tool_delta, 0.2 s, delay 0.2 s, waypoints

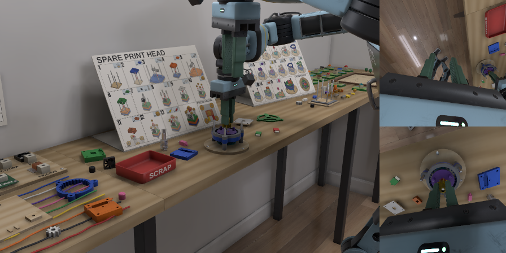R 110 343 1149, 0 100 0, -67 0 -75, 13. L 81 129 765, 0 100 0, -31 0 95, 33. Base. Camera 429, 0 30 95, 100 0 0

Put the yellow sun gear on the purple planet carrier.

R500500514499499501487 L500501500501500500500 B500500500
